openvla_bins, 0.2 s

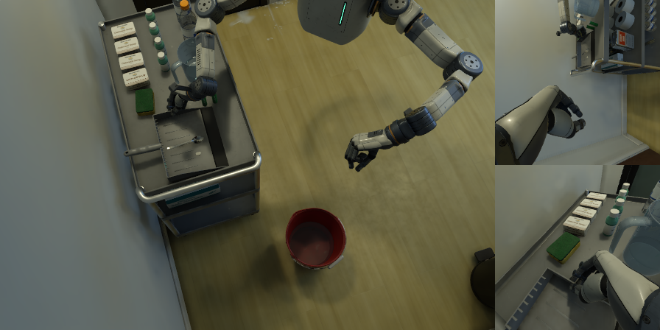R -272 -194 1586, -40 69 60, -44 -72 54, 0, tips 16 38 124, 23 51 124, 5 52 125, -13 50 122, -28 51 109. L 309 3 1256, -23 82 53, 92 35 -15, 0, tips 15 -37 124, 16 -56 125, 6 -44 74, -10 -40 66, -21 -39 60. Camera 2300, -2 -36 -93

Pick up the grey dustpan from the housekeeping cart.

129 123 115 123 131 127 0 128 128 128 128 128 128 128 128 128 129 127 128 128 128 128 128 128 128 128 128 128 1 128 128 128 128 128 128 128 128 128 128 128 128 128 128 128
